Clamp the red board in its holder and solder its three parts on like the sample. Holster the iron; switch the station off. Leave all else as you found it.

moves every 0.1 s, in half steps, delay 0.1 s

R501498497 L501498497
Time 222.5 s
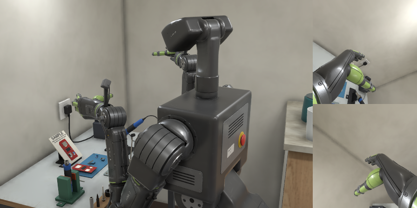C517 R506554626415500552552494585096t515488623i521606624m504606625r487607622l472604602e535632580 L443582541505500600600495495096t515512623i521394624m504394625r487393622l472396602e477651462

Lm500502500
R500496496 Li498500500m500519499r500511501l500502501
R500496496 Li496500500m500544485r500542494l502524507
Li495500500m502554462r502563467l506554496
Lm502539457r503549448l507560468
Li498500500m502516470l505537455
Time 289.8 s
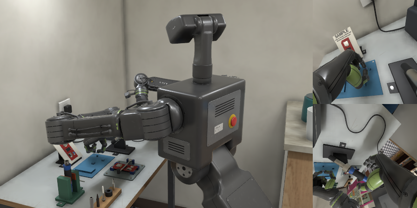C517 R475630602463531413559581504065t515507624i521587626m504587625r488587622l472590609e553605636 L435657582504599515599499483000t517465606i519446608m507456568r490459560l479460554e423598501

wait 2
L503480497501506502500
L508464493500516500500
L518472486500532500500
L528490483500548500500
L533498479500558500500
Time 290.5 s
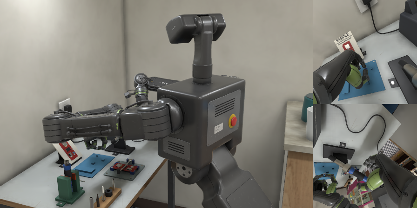C517 R475630602463531413559581504065t515507624i521587626m504587625r488587622l472590609e553605636 L437653580505599515596500470000t517465606i519446608m507456568r490459560l479460554e422595498

L534500476499562498500e488482442
L536500477499562498500
L536500477499562498500
L536500477499562498500
L534500478500562500500
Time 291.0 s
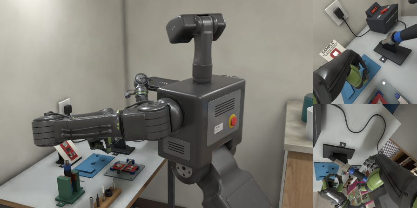C517 R475630602463531413559581504065t515507624i521587626m504587625r488587622l472590609e553605636 L447652575512599510564500423000t517465606i519446608m507456568r490459560l479460554e419592483

L534500478500562500500t501497499i501503499e498476467
L536498477499564498500i500502499e500472477
L536498477499564498500i500503499e499468487
L536500477499562498500m500500499
L536500477499564498500t500496498i501504498r500499499l500500499
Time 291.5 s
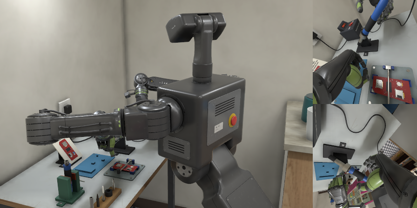C517 R475630602463532413559581504065t515507624i521587626m504587625r488587622l472590609e553604636 L456652569515599503511501401000t518465606i519446608m507456568r490459560l479460554e419585475

L537496479500564500500m500500498r500499498l500499499
L537498479500564500500t500495498l500499498
L538498477500566500500t500497499l500500499
L538498477499566498500i500503499m500500501r500500501l500500501
L538498477499564498500
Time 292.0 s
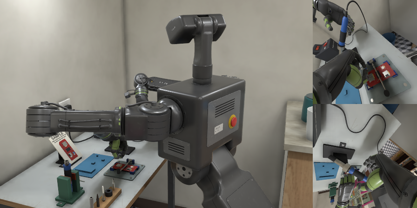C517 R475630602463532413559581504065t515507624i521587626m504587625r488587622l472590609e553605636 L465652563513599495454502411000t517465606i519446608m507456566r490458558l478459553e419581477

L534498478500560500500m500500502r500501501l501500501
L530500482500552500500r500501501
L521514488500536500500
L512528491500518500500
L504522494500508500500
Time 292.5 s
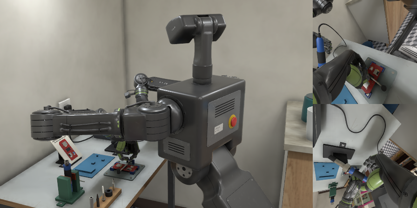C517 R475630602463532413559581504065t515507624i521587626m504587625r488587622l472590609e553605636 L473654558509599490417502444000t517465606i519446609m507456568r490459560l479459554e419587484

hold
hold
L502498499
hold
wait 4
L506500493500498500500
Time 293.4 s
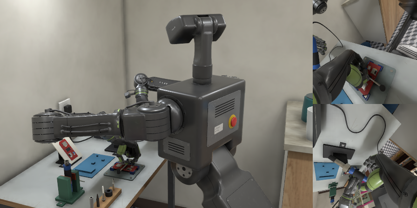C517 R475630602463532413559581504065t515507624i521587626m504587625r488587622l472590609e553605636 L474657558509599490415502447000t517465606i519446609m507456568r490459560l479459554e419589485

L509504490500496500500e499496492
L507508491500496500500e499494496
L503508497
L503506497
L504500499
